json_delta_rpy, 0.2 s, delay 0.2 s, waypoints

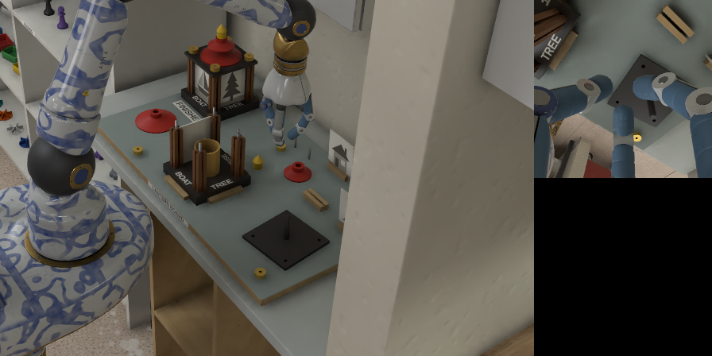R 483 -63 190, 0 4 -100, 14 -99 -4, 20, tips 0 -18 147, 15 9 146, -15 9 147. Base. Camera -397 -1144 1173, 49 62 -62, 81 -58 5

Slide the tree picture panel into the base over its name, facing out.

{"arm": {"position": {"x": 21.7, "y": -54.2, "z": -7.2}, "rotation": {"roll": -1.1, "pitch": 0.4, "yaw": -18.0}, "thumb": {"thumb_x": 0.0, "thumb_y": -0.1, "thumb_z": 0.0}, "index": {"index_x": 0.1, "index_y": 0.1, "index_z": 0.0}, "middle": {"middle_x": -0.5, "middle_y": -0.4, "middle_z": -0.5}}}
